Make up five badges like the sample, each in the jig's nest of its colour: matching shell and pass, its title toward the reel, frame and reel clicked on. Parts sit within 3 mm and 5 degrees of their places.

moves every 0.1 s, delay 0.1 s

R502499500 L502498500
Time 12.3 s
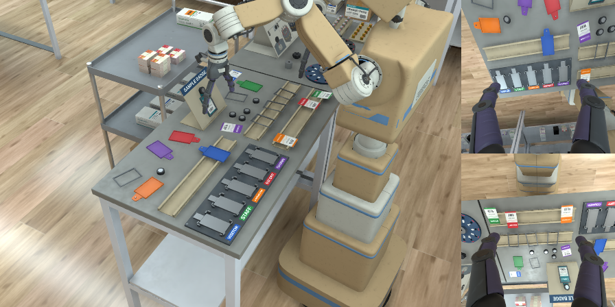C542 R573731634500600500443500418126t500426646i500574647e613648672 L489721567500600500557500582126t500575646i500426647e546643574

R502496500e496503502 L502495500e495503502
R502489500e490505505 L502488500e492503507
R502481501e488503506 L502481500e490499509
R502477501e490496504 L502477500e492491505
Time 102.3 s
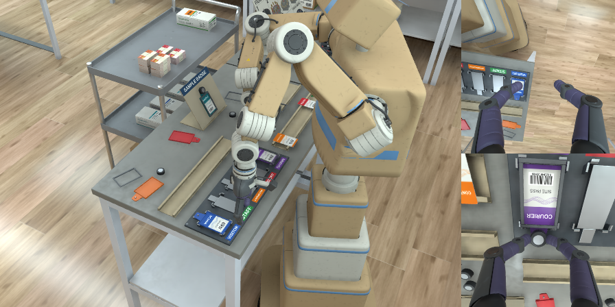C542 R517792590500600500453500412022t500481645i500520645e525693633 L508744467500600500471500404053t500535646i500465647e535633496

hold
hold
hold
R501500500t500516493i500476490
R502502500t500499500i500499500
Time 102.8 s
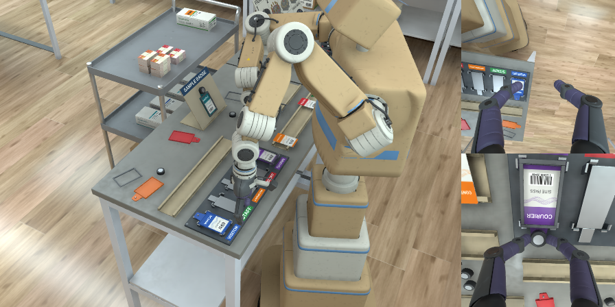C542 R517792589500600500453500412022t500481645i500520645e525692634 L508744467500600500471500404053t500535646i500465647e535633496

Rt500498500i500502500
R501499500t500496500i500504500
Rt500494500i500505500
Rt500494501i500506501
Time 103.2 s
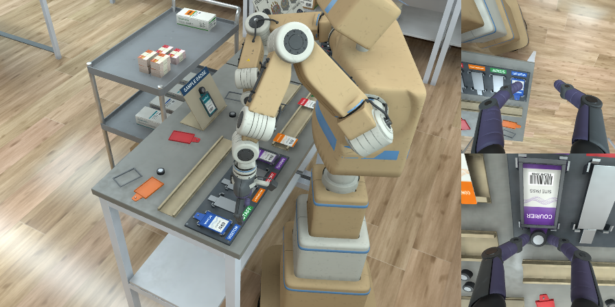C542 R517792590500600500453500412032t500476645i500524646e525693634 L508744467500600500471500404053t500535646i500465647e535633496

R501497500i500504501
R501494500
R501489500
R501485500
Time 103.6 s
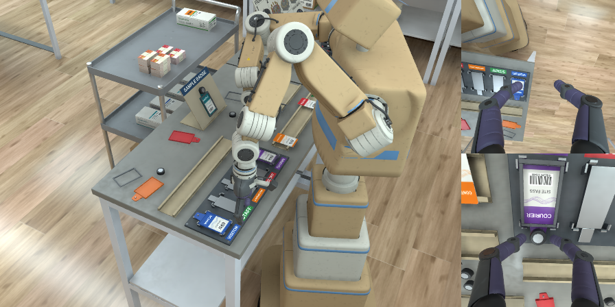C542 R517791589500600499453499412039t500472646i500528647e525692634 L508744467500600500471500404053t500535646i500465647e535633496

R501484500
R501486500
R501491500
hold
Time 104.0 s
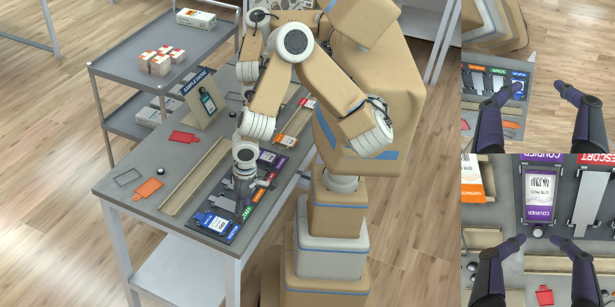C542 R517786589500600499453499412039t500472646i500528647e525689635 L508744467500600500471500404053t500535646i500465647e535633496

R501498500
hold
R502498502t500494500i500506500
R502497509t500491500i500509500
R502496520e505494516
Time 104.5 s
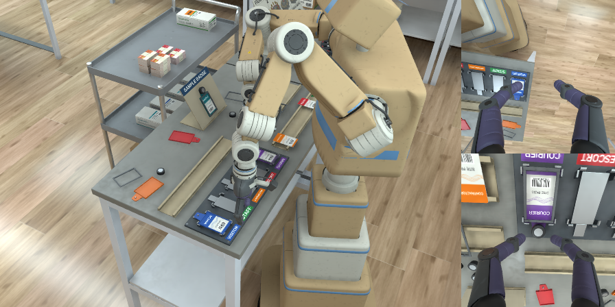C542 R517785590500600500453500412045t500469646i500530647e525688635 L508744467500600500471500404053t500535646i500465647e535633496

R503495534e510492527
R504495546500501500500e516491537
R504496556
R505497560500501499500
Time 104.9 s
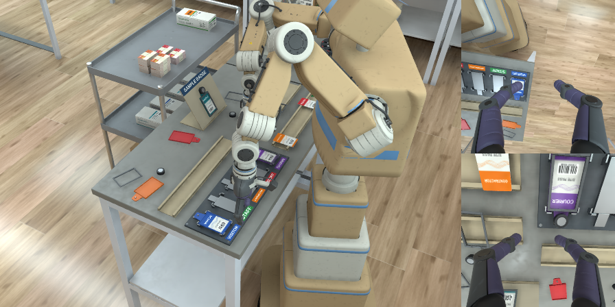C542 R517784605499600499452499412057t500463646i500536647e529685646 L508744467500600500471500404053t500535646i500465647e535633496

R505498563
R505498562501501500500
R505499560501502500500
R504498561e535496529
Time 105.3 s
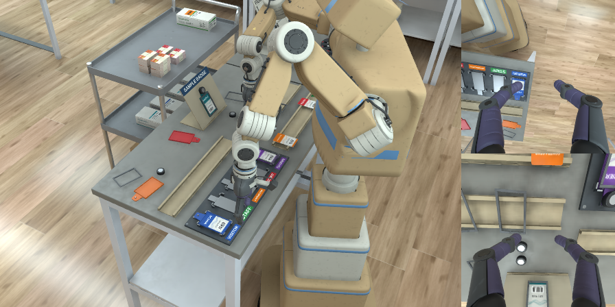C542 R518783631500600500451500413057t500463646i500536647e543683665 L508744467500600500471500404053t500535646i500465647e535633496

R504498560500501500500
R504499561
R505499561501501501500
R505498560
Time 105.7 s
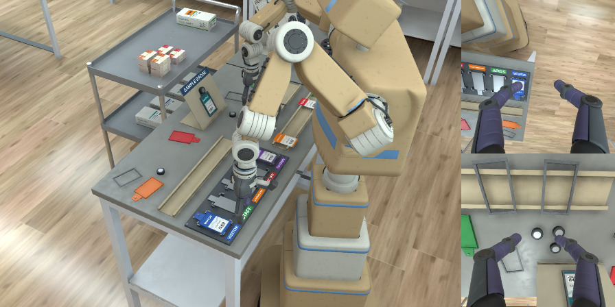C542 R519783657500600499450499413057t500463646i500536647e557682677 L508744467500600500471500404053t500535646i500465647e535633496

R504498561501502500500
R504498561
R504499559
R504500559501501501500
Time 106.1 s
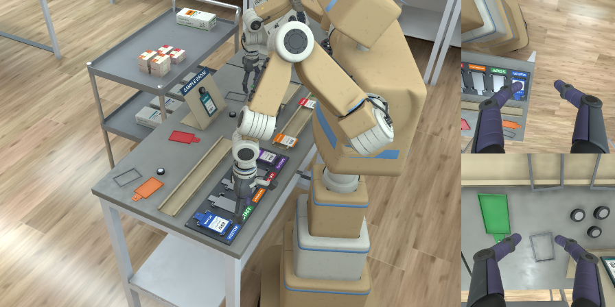C542 R521783683500600499448499414057t500463646i500536647e566683681 L508744467500600500471500404053t500535646i500465647e535633496

R504504555
R504507547502501500500
R502510529
R501512514e487519492
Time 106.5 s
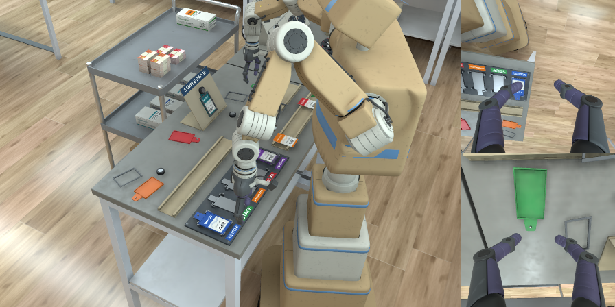C542 R522787706500600499447499415057t500463646i500536647e561688679 L508744467500600500471500404053t500535646i500465647e535633496

R501508503
hold
hold
hold
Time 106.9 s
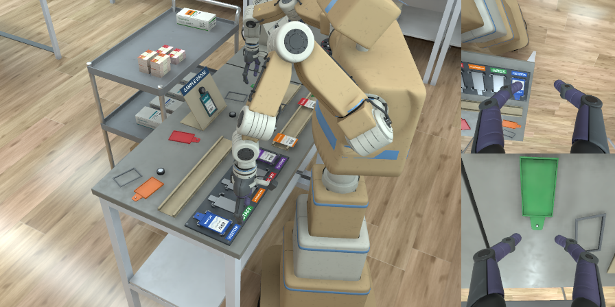C542 R522789707500600500447500415057t500463646i500536647e560691678 L508744467500600500471500404053t500535646i500465647e535633496

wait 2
R501498497
hold
R502497497
hold
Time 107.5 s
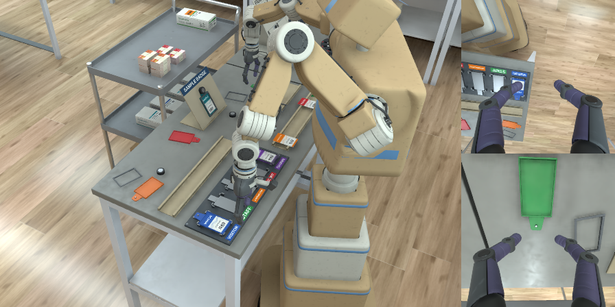C542 R521789707500600500447500415057t500463646i500536647e560691678 L508744467500600500471500404053t500535646i500465647e535633496

hold
hold
R504492497
R510486494
